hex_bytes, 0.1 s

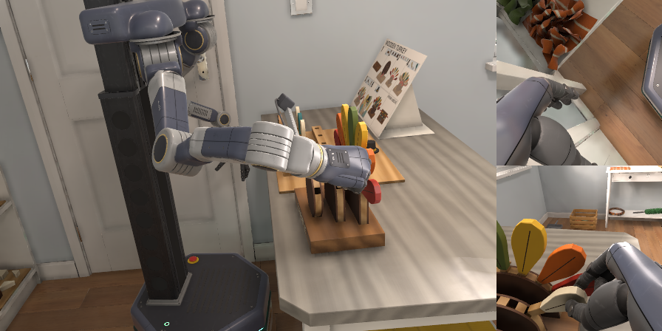R 156 374 763, 18 75 64, 98 -14 -12, 2, tips 15 33 124, 16 55 125, 7 45 63, -10 43 56, -22 42 51. L -154 748 1670, -42 91 6, -90 -42 12, 96, tips 15 12 123, 21 -106 124, 4 -106 125, -13 -107 122, -28 -104 102. Base. Camera 1310, -4 40 92, 99 11 0

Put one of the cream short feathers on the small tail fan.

81480581B7F67EB81DFFF800800800800800800800800800800800800800800800800800800800800800000800800800800800800800800800800800800800800800800800800
